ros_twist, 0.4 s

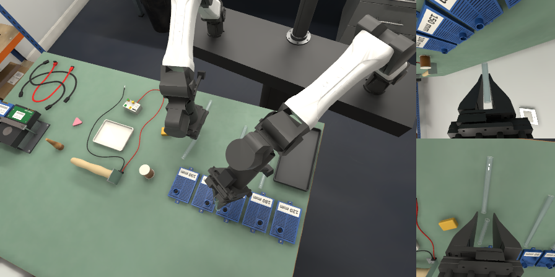R 431 -150 49, 0 0 -100, -15 99 0, 33. L 644 58 130, 79 -29 -54, 39 92 9, 13. Camera 711 137 731, -31 -30 -90, -51 85 -10

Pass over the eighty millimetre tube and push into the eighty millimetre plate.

right_twist: {linear: {x: 0.000, y: 0.000, z: 0.000}, angular: {x: 0.00, y: 0.00, z: 0.00}}
right_gripper: {position: 0.033}
left_twist: {linear: {x: 0.019, y: 0.023, z: -0.086}, angular: {x: -0.08, y: 0.34, z: 0.11}}
left_gripper: {position: 0.008}
